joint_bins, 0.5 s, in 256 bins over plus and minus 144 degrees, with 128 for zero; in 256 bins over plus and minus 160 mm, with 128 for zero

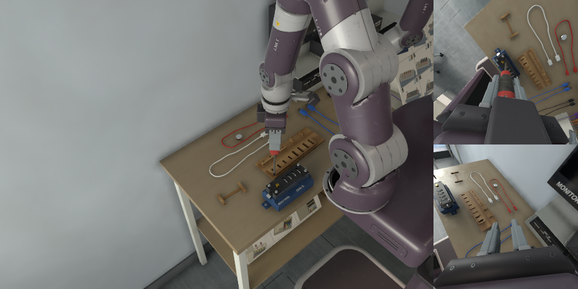R joints 27 8 57 105 98 45 -10, 409 -191 218, 52 53 -67, 84 -45 29, 26. L joints -5 21 2 141 -1 16 51, 320 168 244, 1 1 -100, 71 -70 0, 30. Torso joints 813. Base. Camera -156 618 940, 60 -34 -73, -59 -80 -11

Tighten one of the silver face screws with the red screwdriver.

128 128 128 128 128 128 128 71 130 125 130 130 128 126 178 1 128 128 128 128
